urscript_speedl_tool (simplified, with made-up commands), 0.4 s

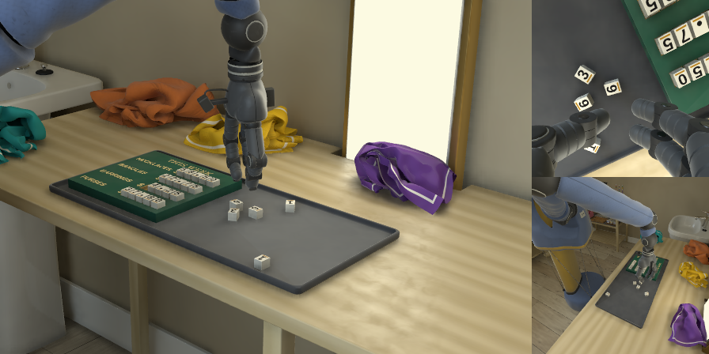R -20 559 1470, 4 100 4, -31 -3 95, 22, tips 0 -23 177, 15 21 178, -15 21 178. Base. Camera 629, 1 36 93, 100 -2 0

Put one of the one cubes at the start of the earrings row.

speedl(in_tool([-0.140, -0.077, 0.029, 0.09, 0.06, 1.44]), a=5)
rq_move(219)
set_thumb([0.000, 0.000, 0.000])
set_index([0.000, 0.000, 0.000])
set_middle([0.000, 0.000, 0.000])
set_base([0.000, 0.000, 0.000])
